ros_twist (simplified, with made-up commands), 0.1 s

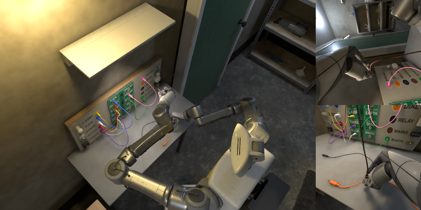R 537 -154 40, -5 51 -86, 100 9 -1, 9, tips 16 32 134, 16 69 136, 7 47 80, -11 43 71. L 617 -122 394, 84 -27 -46, 22 96 -17, 0, tips 17 -39 136, 17 -62 136, 7 -49 67, -11 -47 60. Base. Camera 113 529 1492, 35 -43 -83, -72 -69 6

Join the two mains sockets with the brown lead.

right_twist: {linear: {x: 0.000, y: 0.000, z: 0.000}, angular: {x: 0.00, y: 0.00, z: 0.00}}
right_gripper: {position: 0.003}
right_thumb: {thumb_x: 0.000, thumb_y: 0.000, thumb_z: 0.000}
right_index: {index_x: 0.005, index_y: -0.027, index_z: 0.001}
right_middle: {middle_x: 0.000, middle_y: 0.000, middle_z: 0.000}
right_ring: {ring_x: 0.000, ring_y: 0.000, ring_z: 0.000}
left_twist: {linear: {x: 0.000, y: 0.000, z: 0.000}, angular: {x: 0.00, y: 0.00, z: 0.00}}
left_gripper: {position: 0.000}
left_thumb: {thumb_x: 0.000, thumb_y: 0.000, thumb_z: 0.000}
left_index: {index_x: 0.000, index_y: 0.000, index_z: 0.000}
left_middle: {middle_x: 0.000, middle_y: 0.000, middle_z: 0.000}
left_ring: {ring_x: 0.000, ring_y: 0.000, ring_z: 0.000}
cmd_vel: {linear: {x: 0.000, y: 0.000}, angular: {z: 0.00}}
